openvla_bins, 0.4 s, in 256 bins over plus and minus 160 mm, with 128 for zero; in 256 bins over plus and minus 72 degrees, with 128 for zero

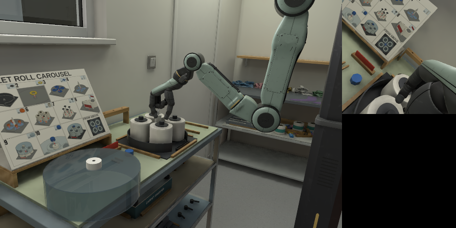R -42 4 1105, -5 96 27, -93 -14 33, 15, tips 20 32 149, 20 80 150, 8 52 89, -13 49 80. Base. Camera 1342, 5 -96 -27

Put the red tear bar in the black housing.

118 111 165 129 114 124 72 128 117 128 127 139 128 128 128 128 128 128 128 128 128 128
